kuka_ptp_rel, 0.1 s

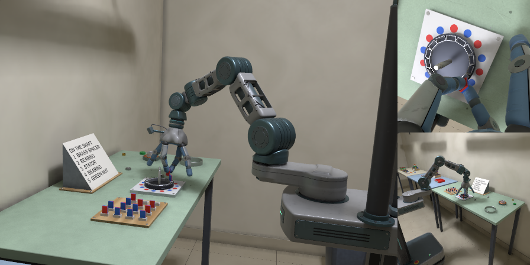R joints 9 27 35 90 -22 56 96, 612 -205 70, 9 19 -98, -39 -90 -21, 1, tips 0 -9 158, 104 0 153, 0 11 158, -102 0 153. Torso joints 569. Base. Camera 186 1176 456, 22 -96 -16, -97 -23 5

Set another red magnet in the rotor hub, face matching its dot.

PTP_REL {A1 -0.02, A2 0.03, A3 0.00, A4 0.08, A5 0.03, A6 -0.08, A7 -0.06}
GRIP(0.0)
